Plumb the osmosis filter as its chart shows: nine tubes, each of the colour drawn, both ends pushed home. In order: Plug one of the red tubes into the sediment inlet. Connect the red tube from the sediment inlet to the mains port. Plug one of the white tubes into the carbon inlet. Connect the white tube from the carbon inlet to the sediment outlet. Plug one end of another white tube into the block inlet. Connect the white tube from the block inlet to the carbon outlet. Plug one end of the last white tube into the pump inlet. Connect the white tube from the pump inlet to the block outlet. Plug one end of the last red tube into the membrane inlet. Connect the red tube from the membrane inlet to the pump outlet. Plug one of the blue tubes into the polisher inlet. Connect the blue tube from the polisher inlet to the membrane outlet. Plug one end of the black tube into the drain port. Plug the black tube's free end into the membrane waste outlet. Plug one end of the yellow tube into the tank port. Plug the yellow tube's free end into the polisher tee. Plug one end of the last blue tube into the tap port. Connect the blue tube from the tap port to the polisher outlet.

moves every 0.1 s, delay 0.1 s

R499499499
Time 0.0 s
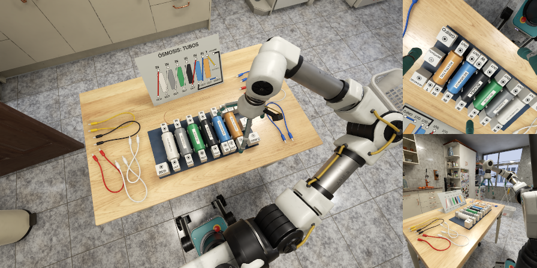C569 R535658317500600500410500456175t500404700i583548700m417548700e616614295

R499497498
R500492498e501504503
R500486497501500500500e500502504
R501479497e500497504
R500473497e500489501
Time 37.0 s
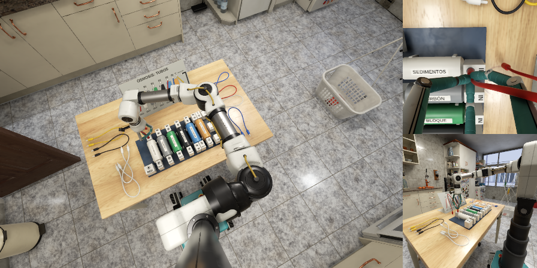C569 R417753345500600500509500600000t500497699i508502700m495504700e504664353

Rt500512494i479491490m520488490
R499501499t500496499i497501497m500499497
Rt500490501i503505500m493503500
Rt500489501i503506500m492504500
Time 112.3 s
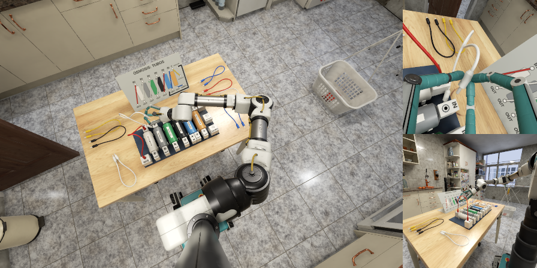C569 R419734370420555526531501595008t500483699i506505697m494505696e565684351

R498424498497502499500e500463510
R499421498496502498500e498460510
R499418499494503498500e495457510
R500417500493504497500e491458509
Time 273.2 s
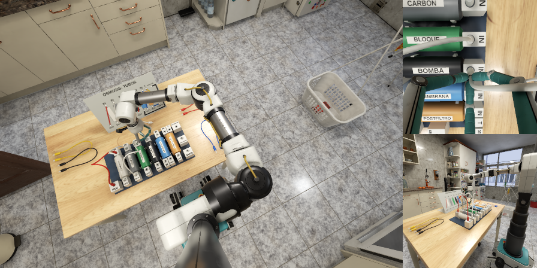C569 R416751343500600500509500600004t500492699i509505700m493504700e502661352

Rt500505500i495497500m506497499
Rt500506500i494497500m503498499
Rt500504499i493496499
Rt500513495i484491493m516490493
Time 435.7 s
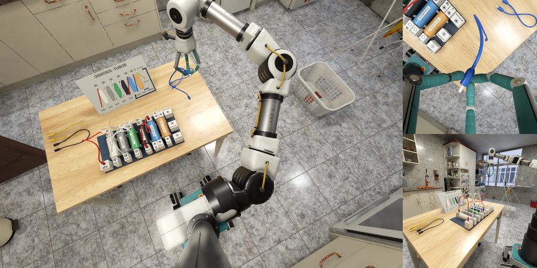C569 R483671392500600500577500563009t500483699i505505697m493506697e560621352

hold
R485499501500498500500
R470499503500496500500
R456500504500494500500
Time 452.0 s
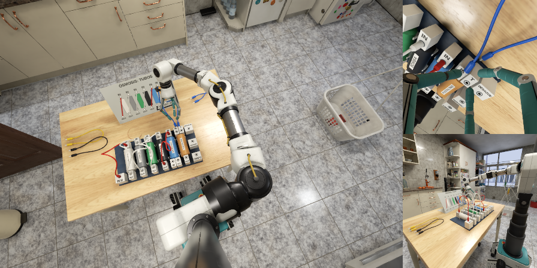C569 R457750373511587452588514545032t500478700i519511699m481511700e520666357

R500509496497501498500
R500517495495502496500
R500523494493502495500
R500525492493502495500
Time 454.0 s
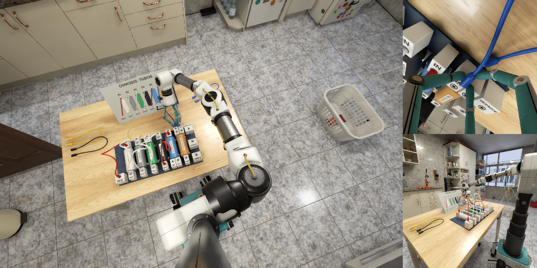C569 R458764367515581444590512542018t500485700i513508700m486508700e513677353

Rt500511496i490493495m512492495
Rt500517494i484490493m519488492
Rt500518494i484489493m520487492
Ri490493496m514485493
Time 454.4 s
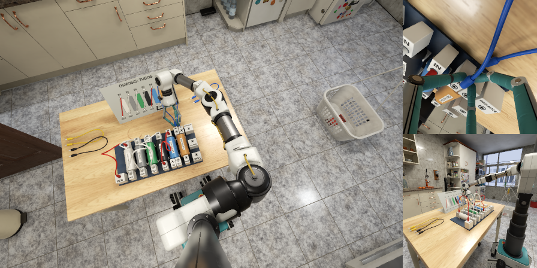C569 R458764367515581444590512542000t500493697i504502695m495504696e513677353

Rt500510497i488494496m513492495
Ri487494495m513492494
Rt500498503i502503504m498501503
Ri502502504
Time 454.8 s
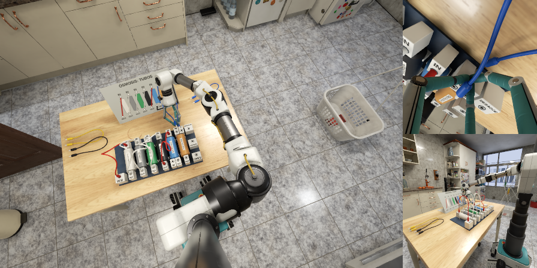C569 R458764367515581444590512542000t500494697i504501696m496503697e513677353

Rt500500502i501501503m499500502
Rt500504501i497498501m503498501
Rt500494500i506503500m494503500
Rt500487500i511507500m488507500
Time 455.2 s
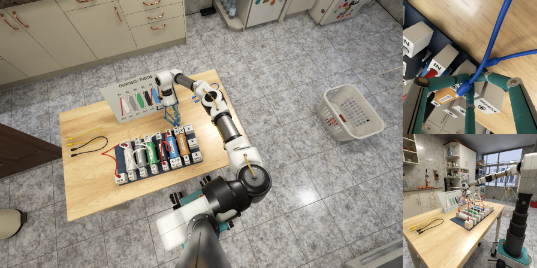C569 R458764367515581444590512542001t500493700i506503700m494504700e513677353

Rt500484499i514508499m485508499
hold
hold
Rm498501501
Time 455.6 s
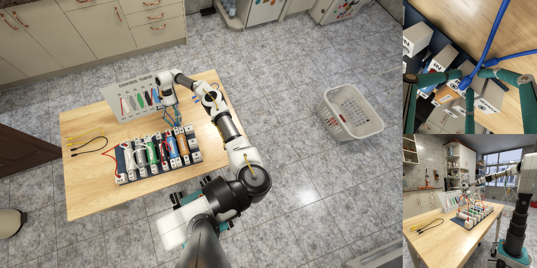C569 R458764367515581444590512542032t500477699i519511699m480511699e513677353

R501498498502500500500
R501497497506501502500
R502496496508501503500
R502496496509501504500
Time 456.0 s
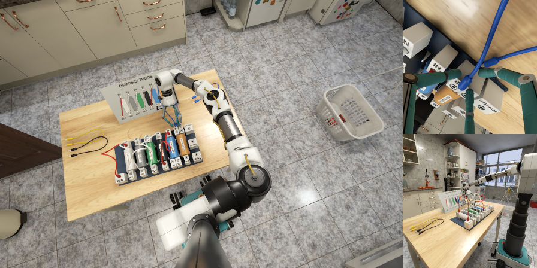C569 R458764367514583447590511542034t500477699i520511699m480512699e515676354

R501497496507501503500
R500498497
R500499498502501501500
hold
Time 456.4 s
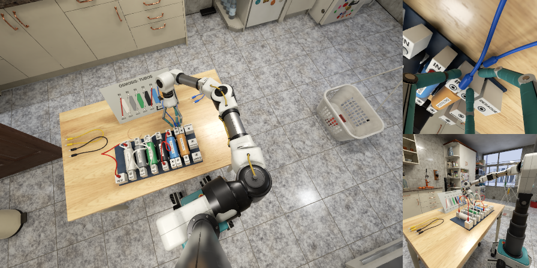C569 R458763367511588453590511542033t500477699i520511699m480512699e523672356

hold
R500499498
hold
hold
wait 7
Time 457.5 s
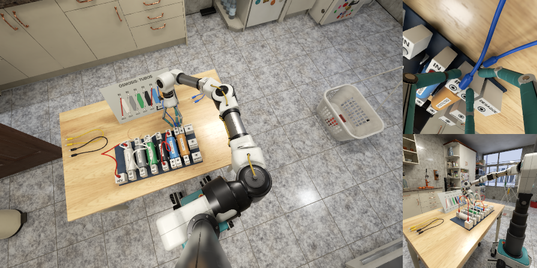C569 R458763367511588453590511541034t500477699i520511699m480512700e524672356

hold
hold
Rm499501500
hold
hold
hold
Rm499501501
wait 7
Rm500501500
hold
R500498498499500499500
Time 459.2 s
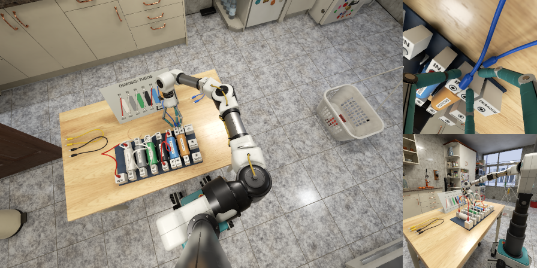C569 R458763367511588453590511541034t500477699i520511699m479512700e524672356

R500497498498501499500m501500500
R500496497498502498500
R500496497498502498500m500499500
hold
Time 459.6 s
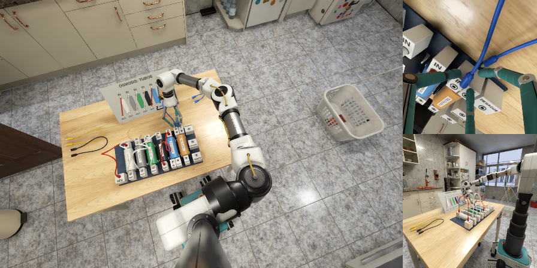C569 R459763367511587451591510540034t500477699i520511699m480512700e523673356

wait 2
Rt500502500i498499500m503498500
Rt500504500i496498500m505497500
Rt500504500
Rt500504500i496498500m505497500
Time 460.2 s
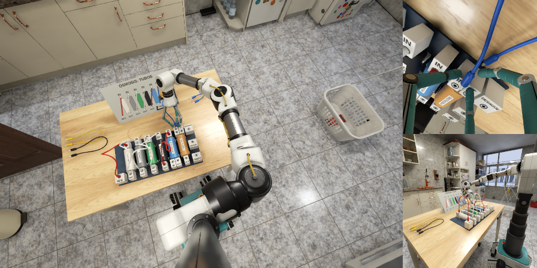C569 R459762366512586451591510539029t500479699i519511699m482510700e522673356

Rt500504500i496498500m505497500
Rt500504500i496498500m505497500
Rt500504500i496498500m501500499
Rt500499500i496497500m500500499
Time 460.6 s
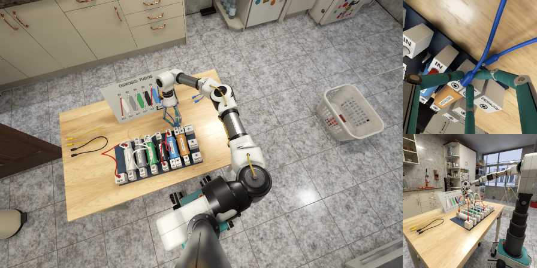C569 R459762366512586451591510539019t500483699i514508699m487508700e522673356

Rt500502499i498498499m504497498
Rt500506498i494496497m510493497
Rt500512496i491494495m514491495
Rt500512496i491494496m511492496
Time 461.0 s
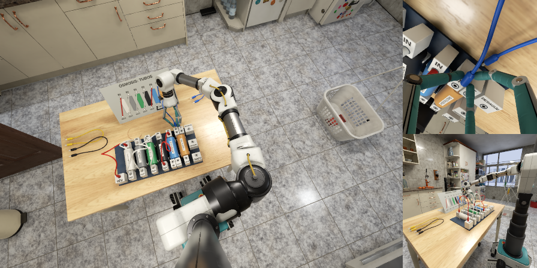C569 R459762366512586451591510539013t500483699i510506698m491507699e522673356

Rt500512496m506492497
Rt500511497i496493498m502491498
Rt500510497m502490498
Rm502489498
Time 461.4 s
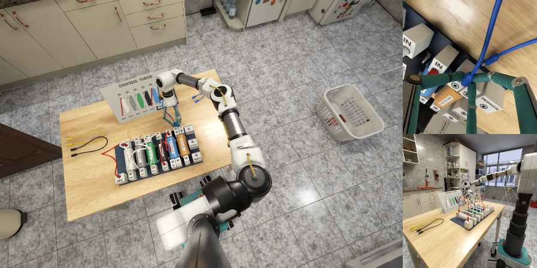C569 R459762366512586451591510539010t500484699i507506697m495507698e522673356

hold
Ri498493499
hold
R500493499m502489498
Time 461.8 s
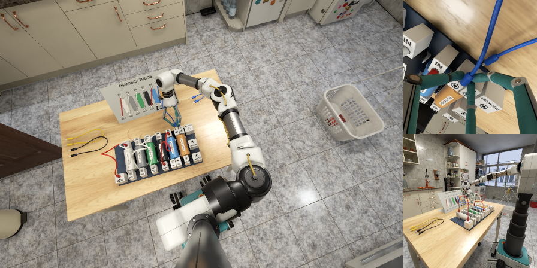C569 R459762366512586451591510539010t500484699i507505697m494506698e522673356

R500483498501500501500
R501473497502498506500t500512496i499493498m501489498
R503468496504496513500e540480508
R505471494507493519500e555481507
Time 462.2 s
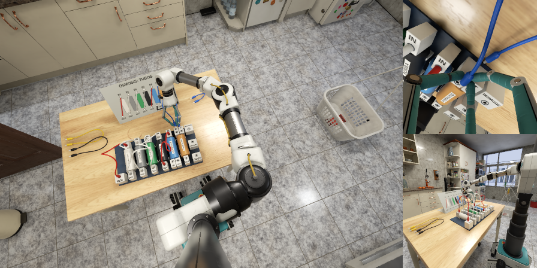C569 R459758366511587451591511540010t500483699i508505698m494505698e525670357

R505477492509492524500e563486504
R505485489511490526500
R505490489512490527500
R506494489514489527500
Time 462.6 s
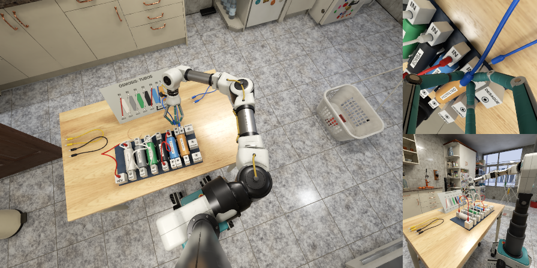C569 R459751365490592462580530552010t500483699i508505698m494505698e550665358

R506496488515490526500
R505498488517490525500
R505498487518490525500
R505499487519490524500
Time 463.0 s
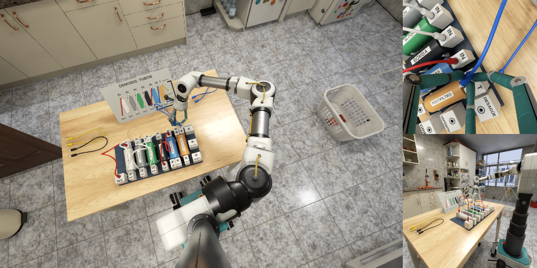C569 R459750362469591474564540565010t500483699i508505698m494505698e565666355

R505499488520490523500
R505500488521491522500
R504501488523492521500
R504502487524492520500e539505476
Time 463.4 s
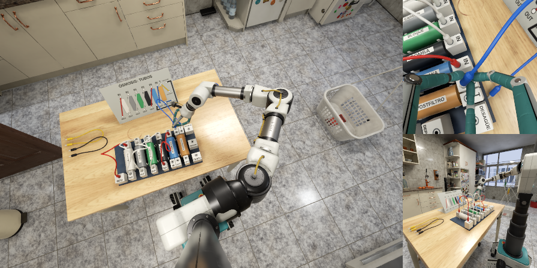C569 R459749360447584490545538581010t500483699i508505698m494505698e582669348

R504503488525493519500
R504504488525494518500
R503505489526495517500
R502504489524495515500
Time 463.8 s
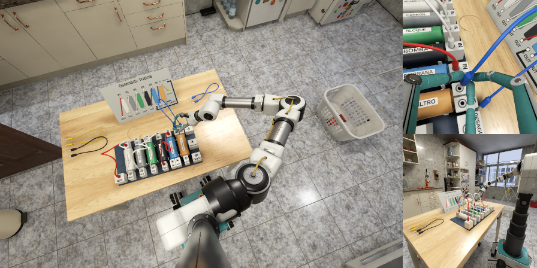C569 R459750358430571507531522593010t500483699i508505698m494505698e593670340

R501504490520496512500
R501504492514497508500
R500502495i499493499m500490498
hold
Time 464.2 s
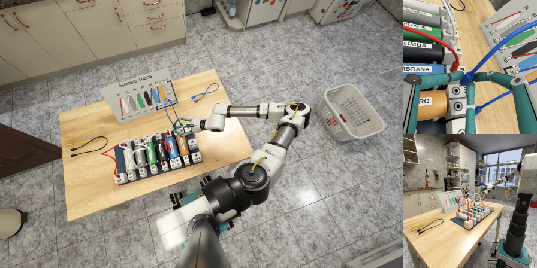C569 R459750356419556519525502597010t500483699i508505698m494505698e599675335

hold
hold
hold
hold
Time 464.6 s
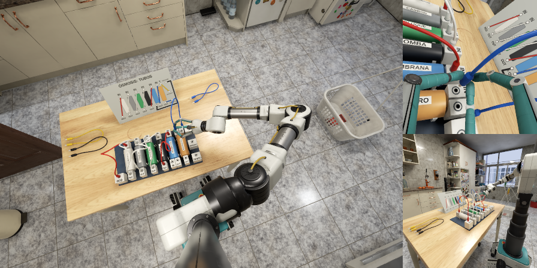C569 R459751356418554520524500597010t500483699i507505698m493505698e600676334

hold
R498500497
hold
hold
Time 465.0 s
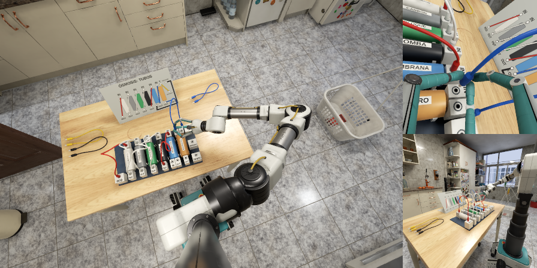C569 R459751356418554520524500597010t500483699i507505698m493505698e599676334

hold
hold
R500504496502500497500t500519493i497491497m504489497
R500509495504500494500t500525490i488485493m513483492
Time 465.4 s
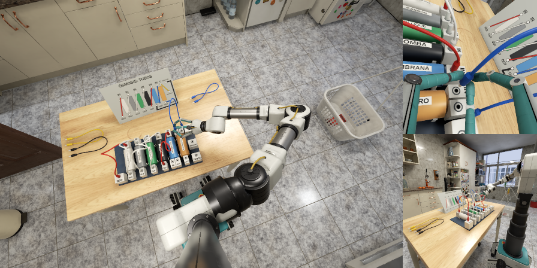C569 R459751356419554520524500597010t500483699i507505698m493505698e599676334

R499512495504500494500t500527489i486483491m515481490
R498511497503500495500t500525490
R498509499t500524491i488483492
R498508499m513480491
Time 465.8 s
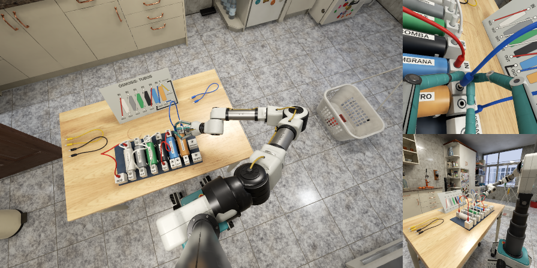C569 R459755355422558522524495597008t500484698i506504697m494505698e598679334

R499506499
R500505499i489483493m512480492
R501504499
R502505498i490483493m510480492
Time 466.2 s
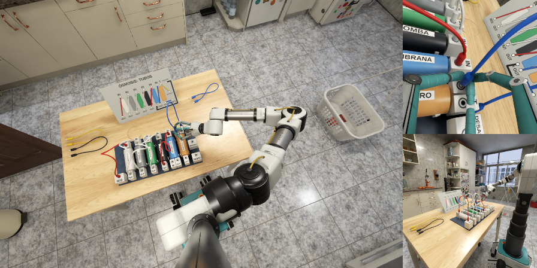C569 R459757356422559522524495597008t500483699i507504697m495504697e597680334

R503507499
R503509500
Rm508480493
R501505500
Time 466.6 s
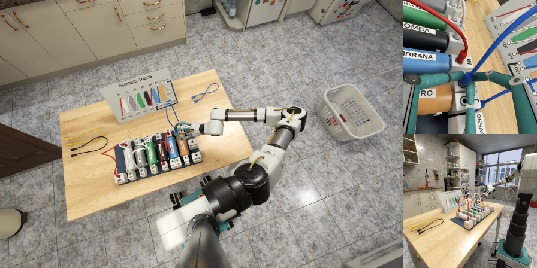C569 R459759356422558522524495597008t500483699i507503697m495504697e597681334

hold
Ri490483493m507480494
hold
hold
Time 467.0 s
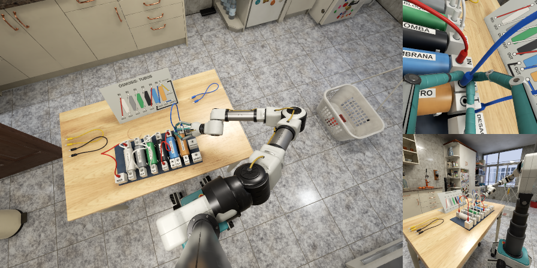C569 R459759356422558522524495597008t500483699i507503698m496504697e597681334

hold
R501501499t501544478i474475482m522472483
R501499499t500541481i471478482m527479483
Rt500514495i490492495m508491495
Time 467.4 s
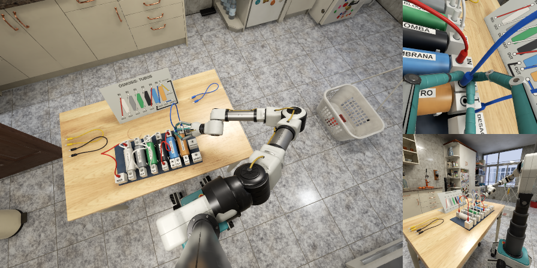C569 R460759356422558522524495597006t500484698i506503697m496504697e598681334

R501499500t500498501i502499501m499499501
Rt500496501i503499500m497499500
Ri503500500m497500500
R500499499501500500500t500498500i503500500m497500500
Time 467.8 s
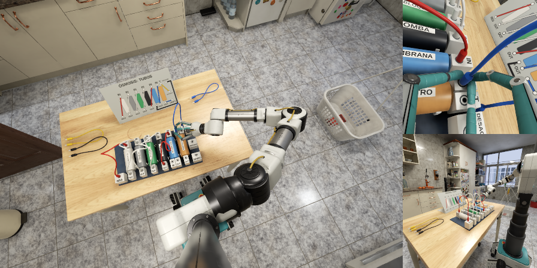C569 R460759356422559522524495597012t500480699i509504698m495505697e598680334

Ri502500500
hold
R499498498
R499492497499500496500
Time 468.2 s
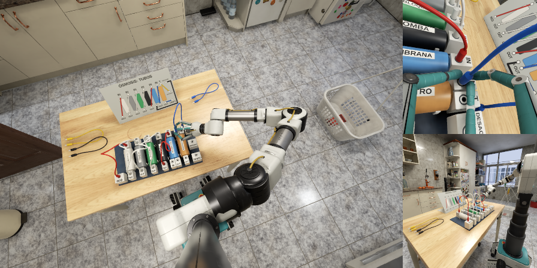C569 R460759356422559522524494597015t500479699i510504698m493505698e598680334

R498485495498500492500
R495478495495500482500
R493476494493500473500t500501500e467480530
R491477495491500467500t500503500
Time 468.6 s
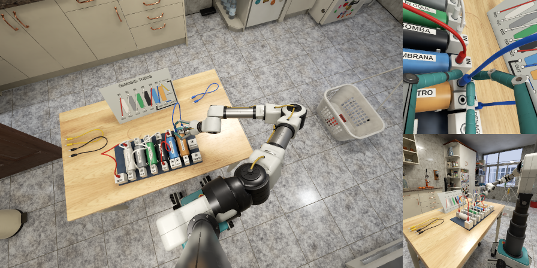C569 R460755355430568521524495597015t500479699i511504698m492506698e596678336

R491481495490500464500t500504500
R491486496490500463500m500499499
R491490498490500462500t500502500
R490494500490500462500t500501500i504503500m495502500
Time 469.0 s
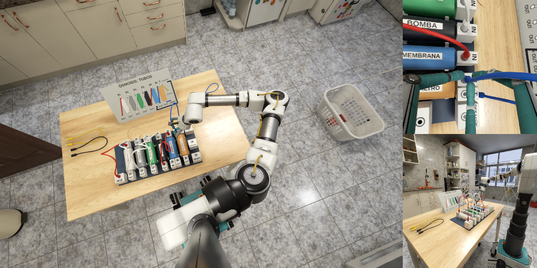C569 R459751354463592511522497598013t500483699i511504698m492506698e577673349

R491496500490500465500t500501501i500502502m498500502
R494497499493500475500t500503501i498501502
Rt500504500i498500501
R500498499t500506500i496498500m503498501
